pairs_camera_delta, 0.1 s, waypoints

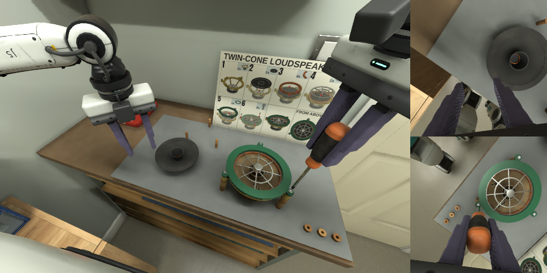R 211 25 280, 0 71 71, -22 -69 69, 29. L -176 29 434, 0 71 71, 90 -31 31, 51. Base. Head 15 45. Camera 476, 0 -71 -71

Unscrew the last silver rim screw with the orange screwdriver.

R: position x=-2 y=-20 z=-6 rotation rx=+0.0 ry=+15.9 rz=+15.9 grip=-9 | L: position x=+0 y=+0 z=+0 rotation rx=-0.3 ry=+0.0 rz=-0.5 | base forward=+0 left=+0 turn_left=+0.0 | head pan=-0.3 tilt=-0.1
